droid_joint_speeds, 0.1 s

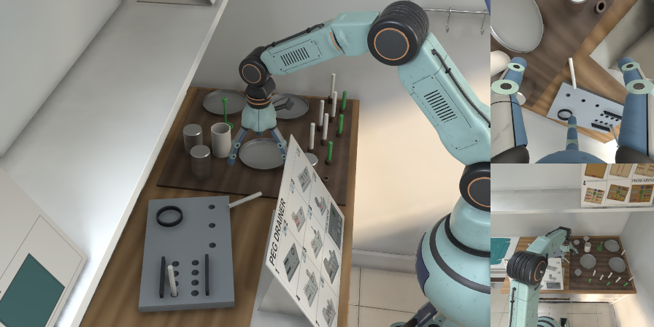R joints 17 30 88 2 57 -116, 521 -162 177, 0 0 -100, -15 99 0, 142, tips 0 -82 147, 71 41 147, -70 41 147. Torso joints 310. Base. Camera 324 1054 1148, 15 -76 -64, -98 -17 -2

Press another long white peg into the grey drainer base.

[0.00, 0.01, 0.01, 0.00, -0.02, 0.00, 0.00, 0.000, 0.011, 0.000, -0.015, -0.002, 0.002, 0.011, -0.001, 0.000, 0.000, 0.000, 0.000, 0.00]
